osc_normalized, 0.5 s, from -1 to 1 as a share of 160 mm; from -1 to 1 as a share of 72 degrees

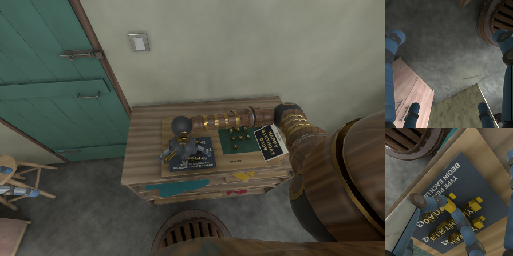R 454 -79 69, 0 -1 -100, 98 -18 0, 18, tips 0 -18 179, 129 0 170, 0 20 180, -130 0 169. L 365 555 300, 0 0 -100, 0 -100 0, 195, tips 0 110 179, 110 0 179, 0 -110 179, -110 0 179. Base. Head -16 55. Camera 103 -18 847, 55 -16 -82, -28 -96 0

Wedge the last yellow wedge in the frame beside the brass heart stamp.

[-0.002, -0.002, -0.027, 0.000, 0.000, 0.000, 0.97, 0.000, 0.000, 0.000, 0.000, 0.000, 0.000, 0.000, 0.000, 0.000, 0.000, 0.000, 0.000, 0.000, 0.000, 0.000, 0.000, 0.000, 0.000, -1.00, 0.000, 0.000, 0.000, 0.000, 0.000, 0.000, 0.000, 0.000, 0.000, 0.000, 0.000, 0.000, 0.000, 0.000, 0.000, 0.000, 0.000]
